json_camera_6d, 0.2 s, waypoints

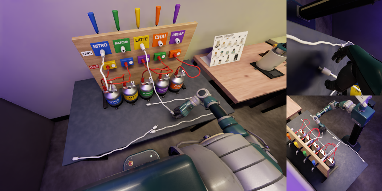R 244 125 721, -50 21 84, -50 73 -48, 57, tips 15 11 124, 23 82 125, 7 83 125, -10 40 66, -21 39 60. Base. Head -16 56. Camera 721, 0 -56 -83
{"arm": {"position": [0.244, 0.125, 0.721], "rotation": [0.707, 0.656, 0.264, -0.495, 0.726, -0.477], "gripper": 0.057, "thumb": [0.015, 0.011, 0.124], "index": [0.023, 0.082, 0.125], "middle": [0.007, 0.083, 0.125], "ring": [-0.010, 0.040, 0.066], "little": [-0.021, 0.039, 0.060]}, "base": [0.000, 0.000, 0.000], "head": [-0.283, 0.978]}

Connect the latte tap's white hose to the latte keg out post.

{"arm": {"position": [0.237, 0.128, 0.733], "rotation": [0.708, 0.657, 0.258, -0.499, 0.724, -0.475], "gripper": 0.040, "thumb": [0.015, 0.020, 0.124], "index": [0.023, 0.073, 0.125], "middle": [0.007, 0.074, 0.125], "ring": [-0.010, 0.040, 0.066], "little": [-0.022, 0.040, 0.059]}, "base": [0.000, 0.000, 0.000], "head": [-0.283, 0.977]}
